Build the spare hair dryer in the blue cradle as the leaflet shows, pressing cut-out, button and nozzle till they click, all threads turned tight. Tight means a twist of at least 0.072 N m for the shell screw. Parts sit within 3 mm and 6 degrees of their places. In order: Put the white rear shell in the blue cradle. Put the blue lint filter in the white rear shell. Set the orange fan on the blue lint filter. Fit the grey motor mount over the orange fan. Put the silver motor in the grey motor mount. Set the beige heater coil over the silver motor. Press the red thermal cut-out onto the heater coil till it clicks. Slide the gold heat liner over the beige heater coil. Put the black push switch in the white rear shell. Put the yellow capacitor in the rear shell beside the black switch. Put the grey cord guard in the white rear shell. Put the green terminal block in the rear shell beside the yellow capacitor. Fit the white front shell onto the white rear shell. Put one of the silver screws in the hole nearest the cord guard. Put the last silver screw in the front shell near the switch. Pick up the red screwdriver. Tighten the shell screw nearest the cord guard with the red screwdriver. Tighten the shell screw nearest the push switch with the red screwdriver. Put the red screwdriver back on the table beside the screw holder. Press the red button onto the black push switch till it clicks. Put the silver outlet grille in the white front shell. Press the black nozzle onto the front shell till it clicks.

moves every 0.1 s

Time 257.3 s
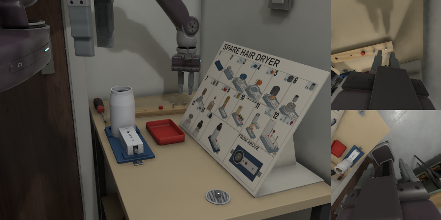C521 R471525386500600500478500403071e418423385 L517590532500600500598500481023e472485510

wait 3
L499499499
hold
hold
L499508499500501499500
L499518499
L499521499
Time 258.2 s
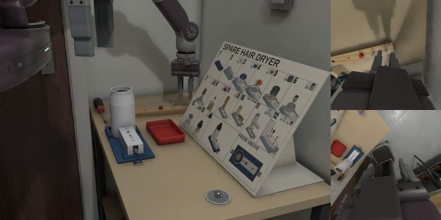C521 R471525386500600500478500403071e418423385 L517594532500600500598500480023e472488510

L500517499
L499510499
hold
hold
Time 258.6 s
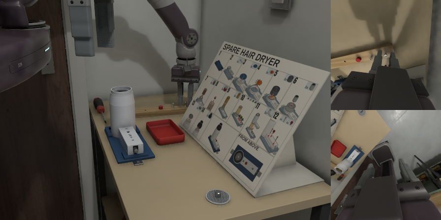C521 R471525386500600500478500403071e418423385 L517599532500600500598500480023e473492510

hold
L500499499500500500477
hold
L499499500
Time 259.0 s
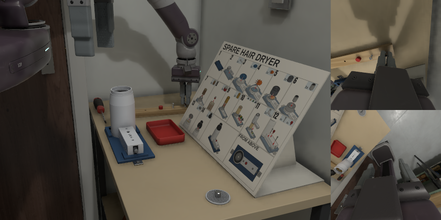C521 R471525386500600500478500403071e418423385 L517599532500600500598500480008e473492510

hold
hold
hold
L499488499
L499476498
